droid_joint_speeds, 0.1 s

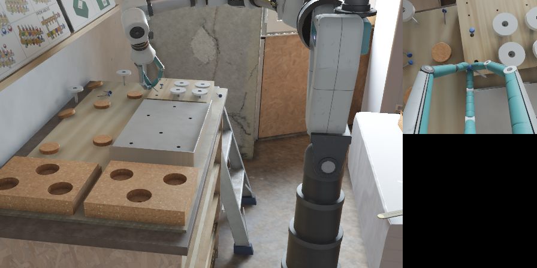R joints 97 58 -108 77 -113 90 61, 572 -534 87, -2 -51 -86, -77 55 -31, 4, tips 0 -9 199, 7 5 198, -7 4 199. Torso joints 387. Base. Camera 167 1117 690, 12 -90 -43, -99 -14 1

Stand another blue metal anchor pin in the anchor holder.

[-0.09, -0.19, -0.08, 0.17, -0.49, 0.38, 1.39, 1.00, 0.000, 0.000, 0.000, 0.000, 0.000, 0.000, 0.000, 0.000, 0.000, 0.001, 0.000, 0.000, 0.00]
